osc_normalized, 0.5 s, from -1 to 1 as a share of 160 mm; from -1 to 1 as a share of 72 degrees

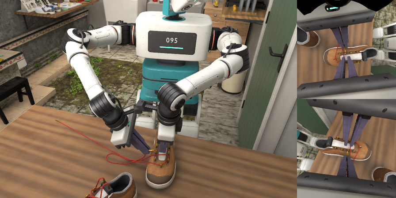R 515 -55 82, -22 47 -85, 97 1 -24, 4. L 520 6 110, -24 -7 -97, -97 -1 24, 10. Base. Camera 1118 31 695, -83 -11 -54, -14 99 1

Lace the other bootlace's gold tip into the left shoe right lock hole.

[0.007, 0.078, -0.007, 0.000, 0.000, 0.000, 0.99, -0.009, -0.028, -0.075, 0.000, 0.000, 0.000, 0.85, 0.000, 0.000, 0.000]
